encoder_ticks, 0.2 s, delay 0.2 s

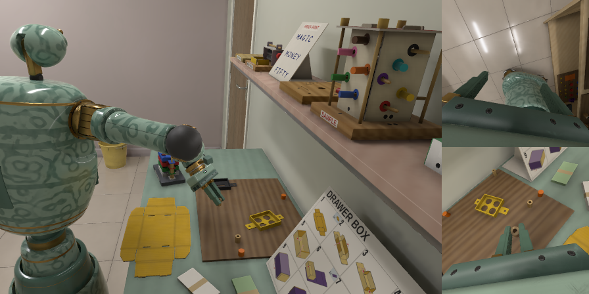R joints 78 103 -103 134 78 -119 -1, 239 -572 902, -8 -70 -71, -99 12 0, 16. L joints 7 -3 -9 111 51 -141 63, 371 179 725, 0 0 -100, 0 -100 0, 110. Torso joints 297. Base. Camera -586 -897 1482, 85 34 -40, 38 -92 4
2939,3219,881,3576,2936,689,2033,16,2125,2009,1944,3313,2629,438,2762,110,297,0,0,2048

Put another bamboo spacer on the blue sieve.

2955,3084,967,3602,3060,534,2078,0,2125,2009,1944,3313,2630,438,2762,110,297,0,0,2048
